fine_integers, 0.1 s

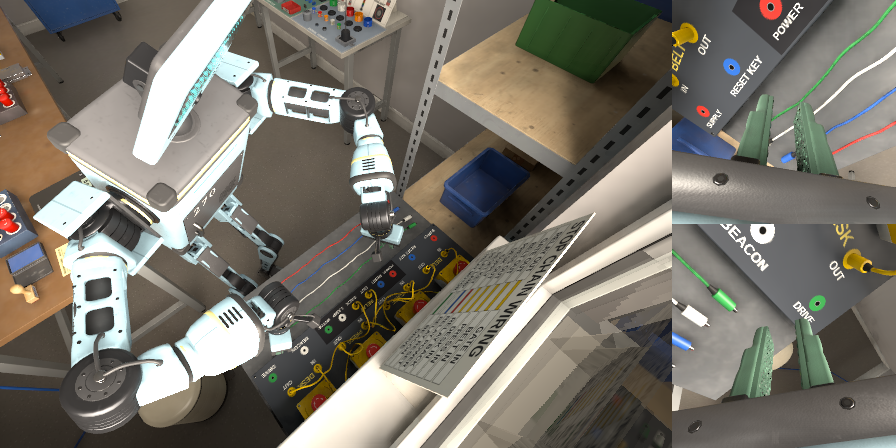R 441 -266 122, -1 -30 -95, 66 -72 22, 20. L 588 135 121, 20 21 -96, -98 -2 -21, 20. Base. Camera 645 -311 983, -23 44 -87, 90 44 -1
44054,-26624,12228,26747,10061,-1682,2031,58770,13504,12145,-20597,19667,47,1960,0,0,0

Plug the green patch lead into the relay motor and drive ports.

43520,-24330,11586,25728,10978,-3414,2031,59759,16745,11900,-19017,19807,1439,1960,9,-1,1
